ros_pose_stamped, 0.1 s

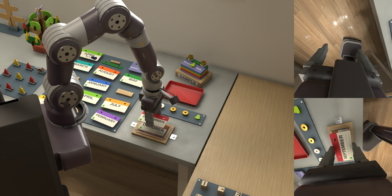R 79 -484 71, 0 0 -100, -71 70 -1, 55. L 451 236 100, 0 0 -100, 0 -100 0, 94. Base. Camera -987 -96 1235, 69 -24 -69, -35 -94 -3
right_pose: {position: {x: 0.0786, y: -0.4845, z: 0.0707}, orientation: {x: -0.385, y: 0.923, z: -0.003, w: 0.001}}
right_gripper: {position: 0.0551}
left_pose: {position: {x: 0.4507, y: 0.2358, z: 0.1003}, orientation: {x: -1.000, y: 0.000, z: 0.001, w: 0.001}}
left_gripper: {position: 0.0940}
base: {forward: 0.0000, left: 0.0000, turn_left: 0.000}

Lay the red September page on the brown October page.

right_pose: {position: {x: 0.0801, y: -0.4844, z: 0.0704}, orientation: {x: -0.380, y: 0.925, z: -0.002, w: 0.001}}
right_gripper: {position: 0.0503}
left_pose: {position: {x: 0.4506, y: 0.2356, z: 0.1003}, orientation: {x: -1.000, y: 0.000, z: 0.001, w: 0.000}}
base: {forward: 0.0000, left: 0.0001, turn_left: 0.000}
